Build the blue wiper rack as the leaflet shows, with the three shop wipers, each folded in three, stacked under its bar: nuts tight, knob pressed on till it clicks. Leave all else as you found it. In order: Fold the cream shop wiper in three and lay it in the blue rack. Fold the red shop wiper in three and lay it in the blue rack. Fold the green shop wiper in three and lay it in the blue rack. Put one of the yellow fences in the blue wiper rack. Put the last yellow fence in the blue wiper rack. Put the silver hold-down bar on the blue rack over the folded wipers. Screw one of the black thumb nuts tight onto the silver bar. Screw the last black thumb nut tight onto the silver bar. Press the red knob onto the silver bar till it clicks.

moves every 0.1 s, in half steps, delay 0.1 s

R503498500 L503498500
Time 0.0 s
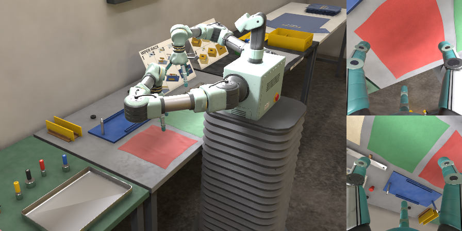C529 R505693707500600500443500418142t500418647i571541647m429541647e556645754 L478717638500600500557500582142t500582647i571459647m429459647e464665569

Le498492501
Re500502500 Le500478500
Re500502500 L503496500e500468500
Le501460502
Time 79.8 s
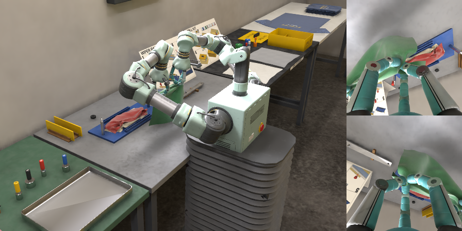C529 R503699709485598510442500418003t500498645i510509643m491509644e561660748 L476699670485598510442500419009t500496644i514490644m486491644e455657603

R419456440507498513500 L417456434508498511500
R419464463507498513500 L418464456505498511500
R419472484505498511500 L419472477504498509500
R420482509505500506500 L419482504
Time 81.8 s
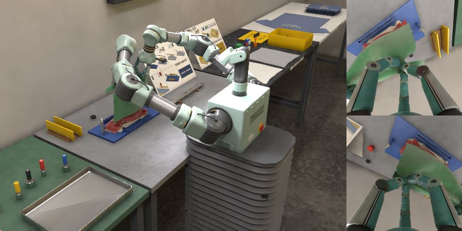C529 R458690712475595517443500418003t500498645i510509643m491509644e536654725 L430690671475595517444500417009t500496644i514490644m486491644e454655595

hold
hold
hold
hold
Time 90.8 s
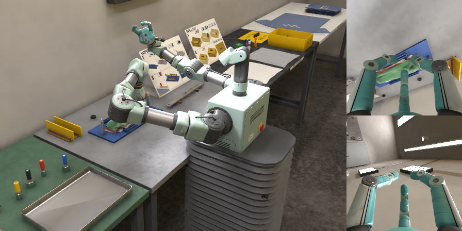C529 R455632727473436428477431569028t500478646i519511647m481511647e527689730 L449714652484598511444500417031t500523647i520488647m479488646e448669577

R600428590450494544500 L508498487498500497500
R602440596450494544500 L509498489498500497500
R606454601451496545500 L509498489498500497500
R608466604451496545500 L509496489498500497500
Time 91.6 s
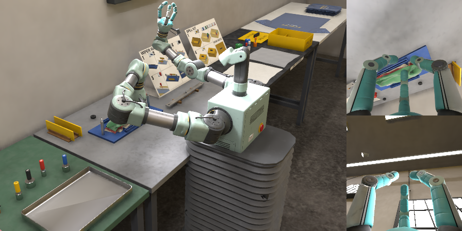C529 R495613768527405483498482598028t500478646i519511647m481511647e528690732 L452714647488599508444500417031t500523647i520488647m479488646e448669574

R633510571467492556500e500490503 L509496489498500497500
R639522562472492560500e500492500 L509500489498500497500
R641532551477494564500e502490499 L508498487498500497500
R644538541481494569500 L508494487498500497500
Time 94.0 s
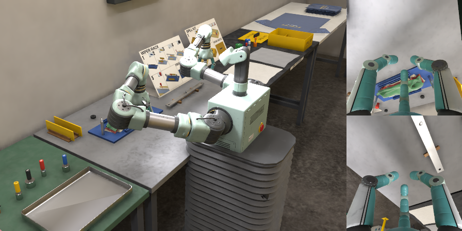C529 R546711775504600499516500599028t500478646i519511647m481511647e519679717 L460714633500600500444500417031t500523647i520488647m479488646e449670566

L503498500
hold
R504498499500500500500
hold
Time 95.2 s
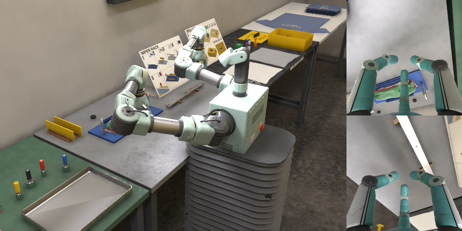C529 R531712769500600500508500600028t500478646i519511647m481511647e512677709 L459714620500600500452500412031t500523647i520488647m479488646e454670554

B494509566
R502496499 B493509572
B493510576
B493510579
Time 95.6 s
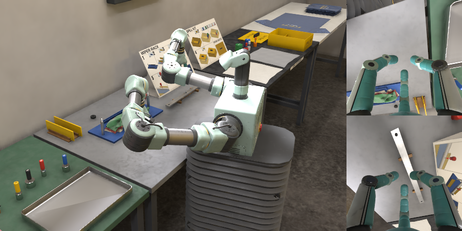C529 R502712753501600500488500599028t500478646i519511647m481511647e496677691 L462714592500600500470500405031t500523647i520488647m479488646e469670528

B493510580
B493510579
B493510576
B493509571
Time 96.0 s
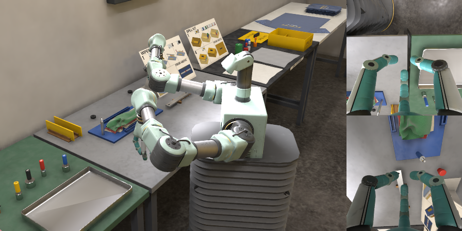C529 R473711727501600500465500594028t500478646i519511647m481511647e482677665 L472714561500600500493500400031t500523647i520488647m479488646e494670500

B494508564
B495508557
B496507548
B497505538
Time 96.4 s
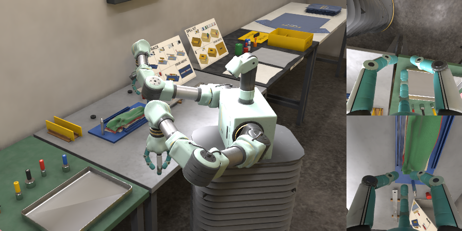C529 R456711702501600500449500586028t500478646i519511647m481511647e476677642 L485714539500600500512500401031t500523647i520488647m479488646e519670483

B498503527
B499502515
B500500507
B501499509
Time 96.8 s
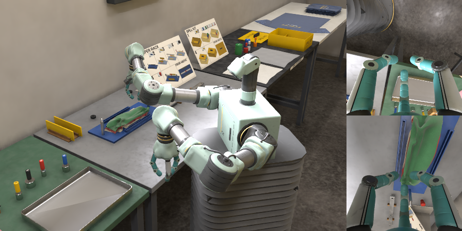C529 R451711692500600500443500582028t500478646i519511647m481511647e474677632 L491714531500600500519500402031t500523647i520488647m479488646e531670477

B503498519
B505497532
B506495543
B508495552
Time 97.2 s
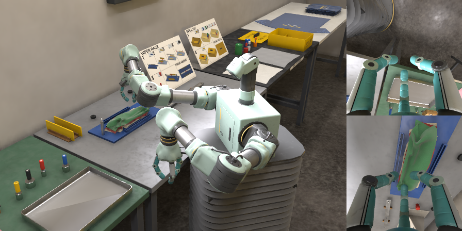C529 R443711684500600500437500578028t500478646i519511647m481511647e471677626 L495714526500600500526500403031t500523647i520488647m479488646e537670475

B509494561
B510493568
B511493574
B512493577
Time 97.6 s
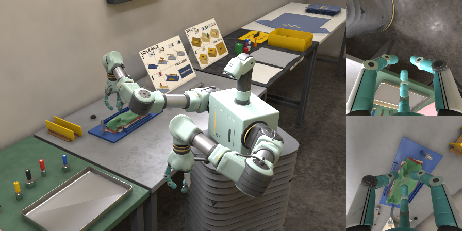C529 R426711658500600500424500565028t500478646i519511647m481511647e465677609 L506714513500600500543500410031t500523647i520488647m479488646e556670471

B512493579
B512492579
B512492578
B511493575
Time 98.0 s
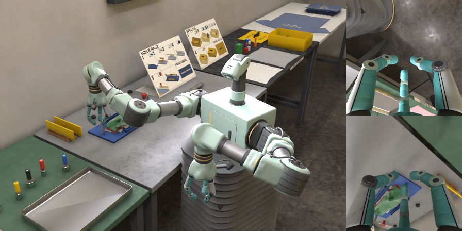C529 R412711623500600500411500545028t500478646i519511647m481511647e462677584 L524714500500600500563500422031t500523647i520488647m479488646e582670471

B510494569
B509494562
B508495554
B507496545
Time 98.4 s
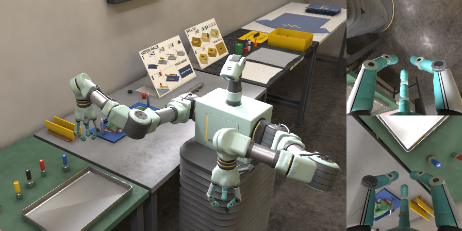C529 R407711591500600501404500526028t500478646i519511647m481511647e464677561 L541714493500600500577500437031t500523647i520488647m479488646e605670476

B506496534
B504497523
B501499511
hold
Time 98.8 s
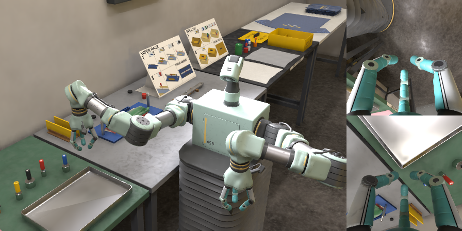C529 R407712576500600501402500517028t500478646i519511647m481511647e466677550 L549714491500600500583500444031t500523647i520488647m479488646e616670480

hold
hold
hold
R473502542
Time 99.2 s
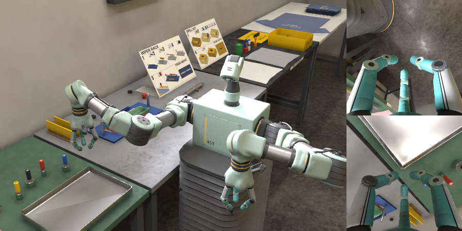C529 R407711576500600500402500517028t500478646i519511647m481511647e467677550 L549714491500600500583500444031t500523647i520488647m479488646e617670481

R448506582
R429508613
R427510617
R427510617
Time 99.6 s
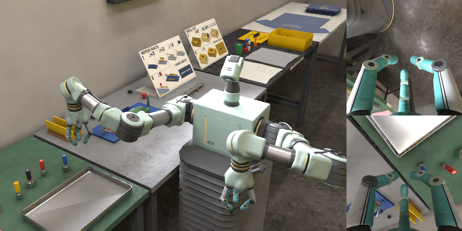C529 R398713590501600500402500517028t500478646i519511647m481511647e457677556 L549714491500600500583500444031t500523647i520488647m479488646e617670481

R429510613500502500500
R429508613501516502500
R429508613500534503500
R430508615501548504500e422522606
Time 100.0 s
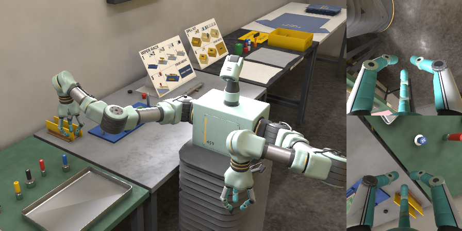C529 R384715611501600500403501523028t500478646i519511647m481511647e440678571 L549714491500600500583500444031t500523647i520488647m479488646e617670481

R430508615500552503500e434518610
R429508613500554503500e438516622
R429508613501556504500e444512630
R429508613501556504500e455510639
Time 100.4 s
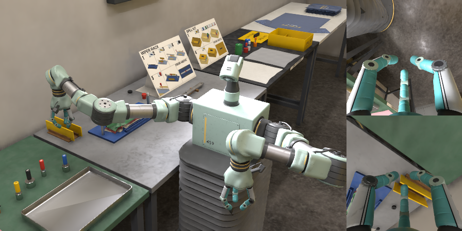C529 R371717632500600500415500553028t500478646i519511647m481511647e427680592 L549714491500600500583500444031t500523647i520488647m479488646e617670481

R431508612499554506500
R438510602499554506500
R447518588499552506500
R466538559498546504500
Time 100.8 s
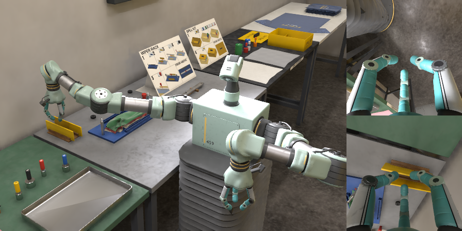C529 R358719652499600501438499579028t500478646i519511647m481511647e420682620 L549714491500600500583500444031t500523647i520488647m479488646e617670481

R484554532498536504500
R494546509500524503500
R498522501
hold
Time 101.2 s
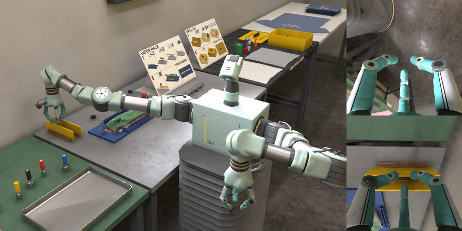C529 R354727658498600500456499590028t500478646i519511647m481511647e419686633 L549714491500600500583500444031t500523647i520488647m479488646e617670481

R504496502
hold
hold
hold
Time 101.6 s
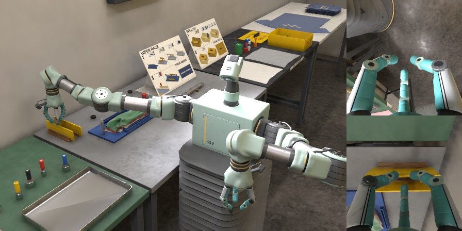C529 R354728658498600501457498590028t500478646i519511647m481511647e419687634 L549714491500600500583500444031t500523647i520488647m479488646e617670481

hold
R506496495
hold
hold
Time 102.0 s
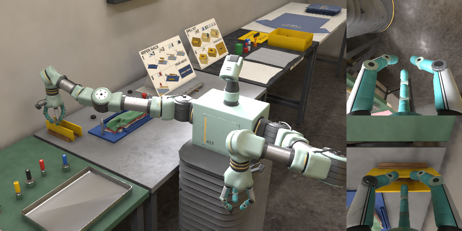C529 R354728657497600501457498590028t500478646i519511647m481511647e419687633 L549714491500600500583500444031t500523647i520488647m479488646e617670481

hold
R506514498499500498500
R507532500499500496500
R507540500499500496500
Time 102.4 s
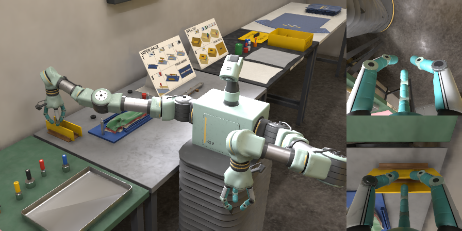C529 R355730657498600500457499590028t500478646i519511647m481511647e419688632 L549714491500600500583500444031t500523647i520488647m479488646e617670481

R506536501
R506528501
R504520499
R504510499
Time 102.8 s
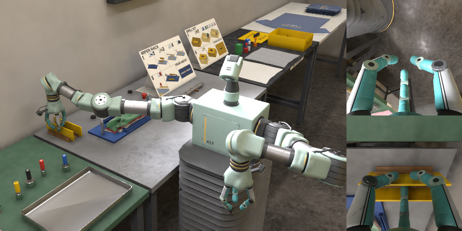C529 R355737657500600500457500590028t500478646i519511647m481511647e419693632 L549714491500600500583500444031t500523647i520488647m479488646e617670481

hold
hold
Rt500504500i496497500m504497500
Ri495497500m505497500
Rt500505500
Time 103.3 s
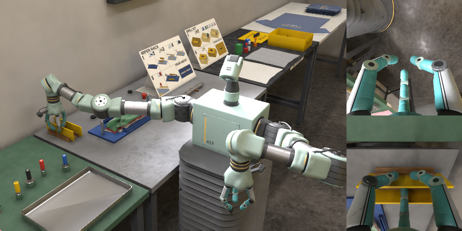C529 R355738657500600500457500590027t500479646i519511647m482511647e419694631 L549714491500600500583500444031t500523647i520488647m479488646e617670481

Rt500505500i495497499m505497499
Rt500504500i495497499m505497499
Rt500504500i495497500m505497500
Rt500505500i496498500
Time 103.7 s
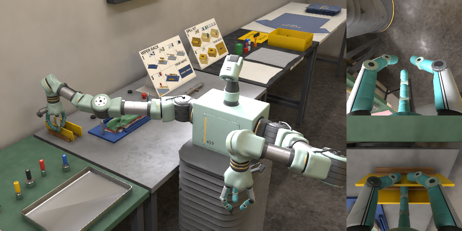C529 R355738657500600500457500590013t500485646i513507646m487507646e419694631 L549714491500600500583500444031t500523647i520488647m479488646e617670481

Ri495498500m499500500
Rt500505500i494497499
Rt500506500m500500499
Ri495497499
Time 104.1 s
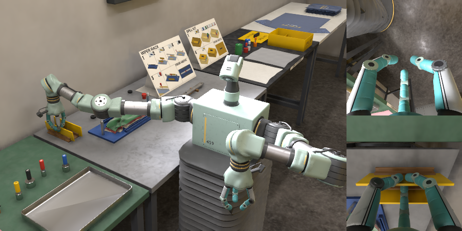C529 R355738657500600500457500590008t500489647i509505647m487507647e419694631 L549714491500600500583500444031t500523647i520488647m479488646e617670481

Rt500502499i498499499m503499499
Rt500509495i488493493m513492493
Rt500517489i478488484m523486485
Rt500522484i472484475m529483477
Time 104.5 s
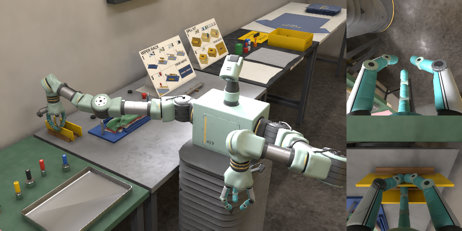C529 R355738657500600500457500590003t500492647i506503647m488507647e419694631 L549714491500600500583500444031t500523647i520488647m479488646e617670481

R504498499i473485476
Rt500521486m528484478
Ri474485478
R504490499
R503456500
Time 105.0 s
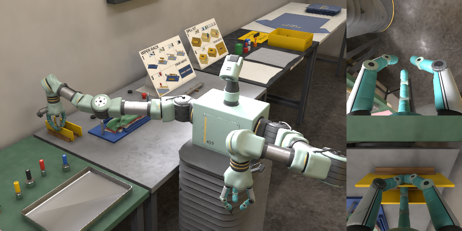C529 R355738657500600500457500590001t500494645i505502646m489506646e419695631 L549714491500600500583500444031t500523647i520488647m479488646e617670481

R503418500
R506390501500500503500
R511386502500500507500
R522396506501498504500
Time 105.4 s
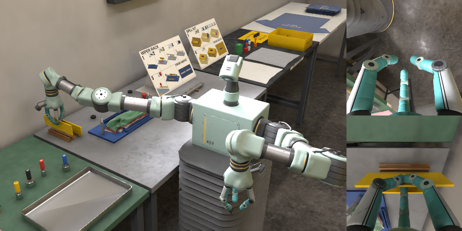C529 R355727657500600500457500590001t500493645i505502646m489506646e419685634 L549714491500600500583500444031t500523647i520488647m479488646e617670481

R533408508500492500500
R551426515500480497500
R569442519499466496500e509464437
R585464522500460497500e511460410
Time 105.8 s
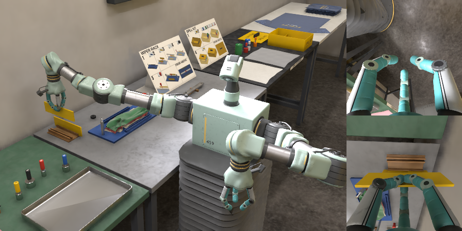C529 R359710658498600500452499588001t500493645i505502646m489506646e421676632 L549714491500600500583500444031t500523647i520488647m479488646e617670481

R598480523499460496500e519456410
R612492528500460497500e522458415
R622496532500456497500
R629500535502454496500
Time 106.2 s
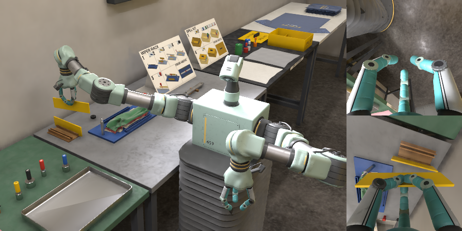C529 R376705663499600499432500573001t500493645i505502646m489506646e424668617 L549714491500600500583500444031t500523647i520488647m479488646e617670481

R634500534502454496500
R634498534502454499500
R634498534502454499500
R632498535502454499500
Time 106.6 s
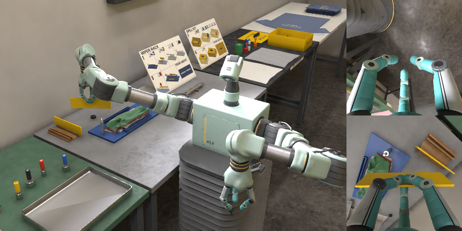C529 R399706669499600499414500551001t500493645i505502646m489506646e429659607 L549714491500600500583500444031t500523647i520488647m479488646e617670481

R630498536500454497500
R631498538502454499500
R631496538502454499500
R627500536502454499500
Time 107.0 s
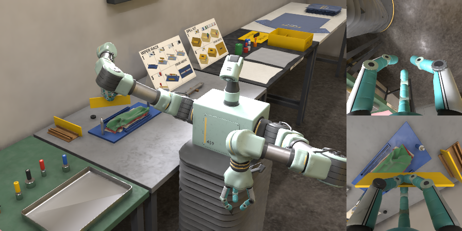C529 R423706675499600499403499524001t500493645i505502646m489506646e435648607 L549714491500600500583500444031t500523647i520488647m479488646e617670481

R620504532502454499500
R604514528502454499500
R588526525502454499500
R564540520502454499500e520472530
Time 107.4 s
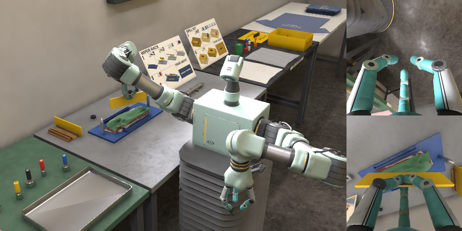C529 R444707680499600499400499495001t500494645i505502646m489506646e441637613 L549714491500600500583500444031t500523647i520488647m479488646e617670481

R543554515502454499500e511482529
R526564508502458499500e499496526
R514572505502464499500e488510524
R504576502502476499500e479520522
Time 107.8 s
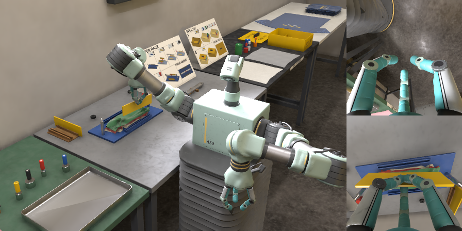C529 R454716683499600499406499467001t500494645i505502646m489506646e444633620 L549714491500600500583500444031t500523647i520488647m479488646e617670481

R501578502
R503560500
R503532500
hold
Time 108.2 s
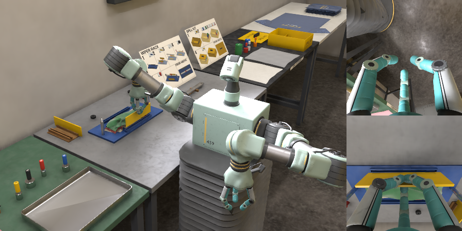C529 R454730683500600500410500457001t500494645i505502646m489506646e440637625 L549714491500600500583500444031t500523647i520488647m479488646e617670481

hold
hold
hold
hold
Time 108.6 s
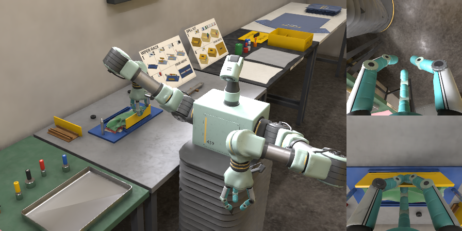C529 R454731683500600500410500457001t500494645i505502646m489506646e439638625 L549714491500600500583500444031t500523647i520488647m479488646e617670481

R501498504
hold
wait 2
R499500506497500500500
R499504508496500498500
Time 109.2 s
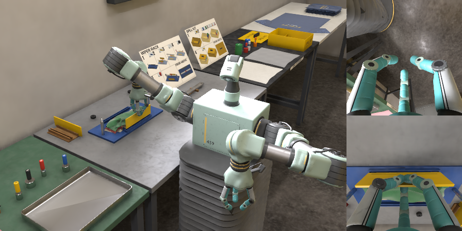C529 R454732684500600500410500457001t500494645i505502646m489506646e439638625 L549714491500600500583500444031t500523647i520488647m479488646e617670481

R499504508
hold
R501502502
R502506499
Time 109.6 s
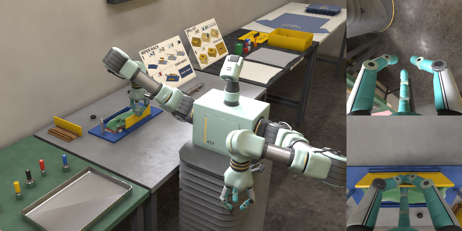C529 R453733685501600498410500457001t500494645i505502646m489506646e438639627 L549714491500600500583500444031t500523647i520488647m479488646e617670481

R503512500
R503514500
R501518502
R501518502
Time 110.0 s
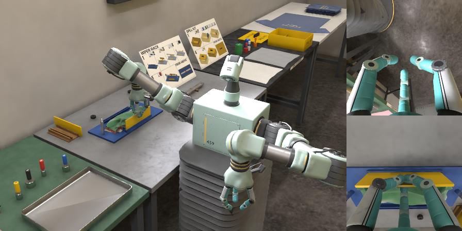C529 R453735685501600498410500457001t500494645i505502646m489506646e438640628 L549714491500600500583500444031t500523647i520488647m479488646e617670481

R503514500
hold
Rm527484479
hold
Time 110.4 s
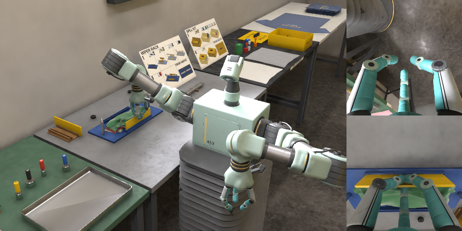C529 R453737685501600498410500457000t500494645i505502646m489506646e437641629 L549714491500600500583500444031t500523647i520488647m479488646e617670481

hold
R501502502t500511494i486492490m515491491
Rt500499500i499500500m501500500
R501500502t500498500i501501500m499501500
Rt500497500i502501500m498501500
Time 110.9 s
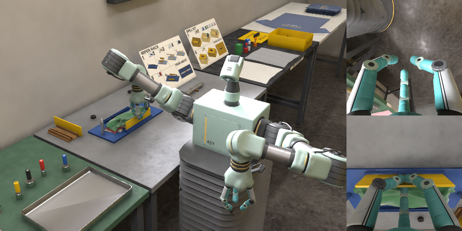C529 R453737685501600498410500457003t500492646i506503646m488507646e437641629 L549714491500600500583500444031t500523647i520488647m479488646e617670481

Rt500497499i503502499m498501499
Rt500492500i509506500m494504500
Rt500490500i512508500m492505500
Rt500492501i509506501m495503501
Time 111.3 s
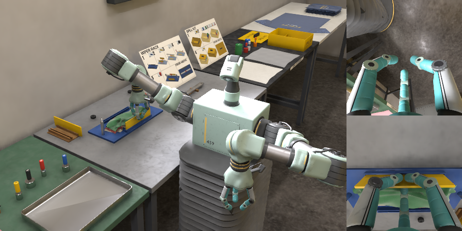C529 R453737685501600498410500457014t500486646i511506646m484509646e437641629 L549714491500600500583500444031t500523647i520488647m479488646e617670481

Ri504503501m499500501
Rm502498501
Rm503498500
hold
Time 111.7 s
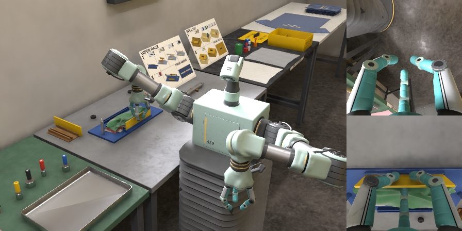C529 R453737685501600498410500457025t500480646i518510647m481511647e437641629 L549714491500600500583500444031t500523647i520488647m479488646e617670481

hold
R500466500500492500500
R496436501500482500500
R476424498500464503500e541450465
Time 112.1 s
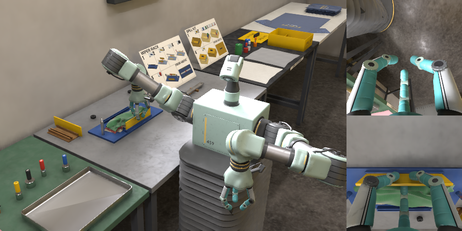C529 R453736685501600498410500456024t500480646i517510647m483510647e437641629 L549714491500600500583500444031t500523647i520488647m479488646e617670481

R453440492500452503500t500498500i502501500m498501500e538458467
R416464487500442503500e522478469
R387482483500440500500e504498472
R370494481500440500500
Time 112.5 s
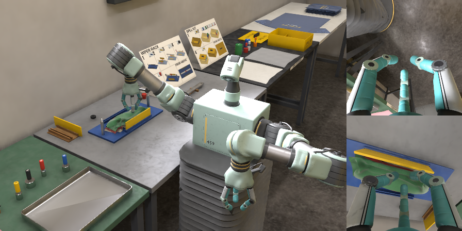C529 R442725683500600498428499430027t500478646i519511647m481510647e443633623 L549714491500600500583500444031t500523647i520488647m479488646e617670481

R364498480501440502500
R364498480500440503500
R364498480500440503500
R364498480500440503500
